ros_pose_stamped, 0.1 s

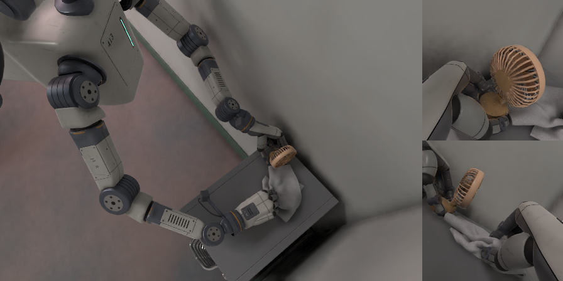R 540 -287 24, 53 41 -74, 61 43 67, 0, tips 16 37 125, 16 55 127, 6 45 63, -10 43 56, -22 42 51. L 548 -165 15, 34 -69 -63, -92 -39 -7, 21, tips 17 -22 124, 15 -72 125, 6 -45 63, -10 -43 56, -22 -41 51. Camera 440 -467 855, -12 38 -92, 99 13 -7
right_pose: {position: {x: 0.5396, y: -0.2869, z: 0.0238}, orientation: {x: 0.424, y: 0.831, z: 0.326, w: 0.152}}
right_gripper: {position: 0.0000}
right_thumb: {thumb_x: 0.0162, thumb_y: 0.0370, thumb_z: 0.1252}
right_index: {index_x: 0.0161, index_y: 0.0555, index_z: 0.1266}
right_middle: {middle_x: 0.0062, middle_y: 0.0448, middle_z: 0.0628}
right_ring: {ring_x: -0.0105, ring_y: 0.0429, ring_z: 0.0558}
right_little: {little_x: -0.0220, little_y: 0.0420, little_z: 0.0508}
left_pose: {position: {x: 0.5480, y: -0.1650, z: 0.0152}, orientation: {x: 0.745, y: -0.513, z: 0.373, w: 0.209}}
left_gripper: {position: 0.0212}
left_thumb: {thumb_x: 0.0175, thumb_y: -0.0221, thumb_z: 0.1244}
left_index: {index_x: 0.0150, index_y: -0.0718, index_z: 0.1253}
left_middle: {middle_x: 0.0064, middle_y: -0.0449, middle_z: 0.0628}
left_ring: {ring_x: -0.0105, ring_y: -0.0426, ring_z: 0.0558}
left_little: {little_x: -0.0219, little_y: -0.0415, little_z: 0.0512}

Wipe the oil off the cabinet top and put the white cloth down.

right_pose: {position: {x: 0.5385, y: -0.2914, z: 0.0207}, orientation: {x: 0.457, y: 0.815, z: 0.316, w: 0.165}}
right_thumb: {thumb_x: 0.0203, thumb_y: 0.0791, thumb_z: 0.1019}
right_index: {index_x: 0.0251, index_y: 0.0128, index_z: 0.1005}
right_middle: {middle_x: 0.0062, middle_y: 0.0446, middle_z: 0.0625}
right_ring: {ring_x: -0.0107, ring_y: 0.0432, ring_z: 0.0556}
right_little: {little_x: -0.0216, little_y: 0.0420, little_z: 0.0508}
left_pose: {position: {x: 0.5481, y: -0.1650, z: 0.0132}, orientation: {x: 0.746, y: -0.512, z: 0.371, w: 0.209}}
left_gripper: {position: 0.0064}
left_thumb: {thumb_x: 0.0191, thumb_y: -0.0558, thumb_z: 0.1125}
left_index: {index_x: 0.0197, index_y: -0.0388, index_z: 0.1132}
left_middle: {middle_x: 0.0064, middle_y: -0.0449, middle_z: 0.0627}
left_ring: {ring_x: -0.0107, ring_y: -0.0428, ring_z: 0.0554}
left_little: {little_x: -0.0211, little_y: -0.0406, little_z: 0.0520}
